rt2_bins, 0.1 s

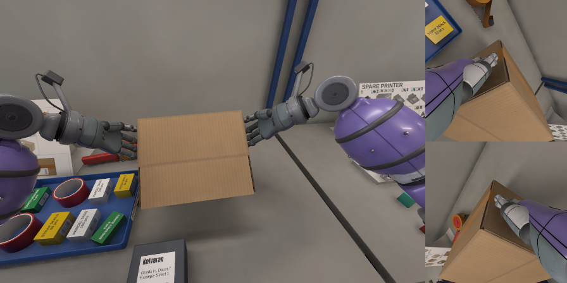R 538 -121 278, 7 99 -14, 51 -16 -85, 30, tips 55 104 74, 27 143 97, 4 155 100, -17 145 97. L 534 95 278, 11 -98 -14, -50 -17 85, 30, tips 55 -104 75, 27 -143 97, 5 -154 101, -18 -144 98. Base. Head -8 37. Camera 171 -12 512, 79 -11 -60, -14 -99 0

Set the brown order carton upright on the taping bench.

0 133 129 125 127 144 127 215 128 128 128 128 128 128 128 128 128 128 128 128 133 128 124 127 145 127 215 128 128 128 128 128 128 128 128 128 128 128 128 128 128 128 128 128
